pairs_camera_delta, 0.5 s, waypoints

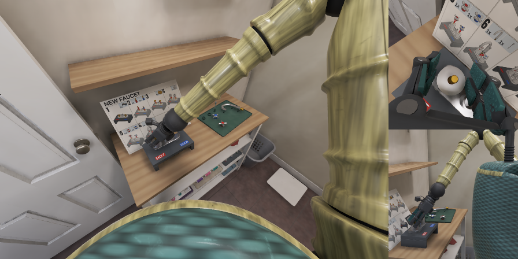R -198 42 642, -58 34 74, 43 -65 63, 56. Base. Head 3 46. Camera 616, 0 -70 -72

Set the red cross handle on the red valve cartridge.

position x=+1 y=-24 z=-25 rotation rx=-0.1 ry=+0.0 rz=+0.0 | base forward=+0 left=+0 turn_left=+0.0
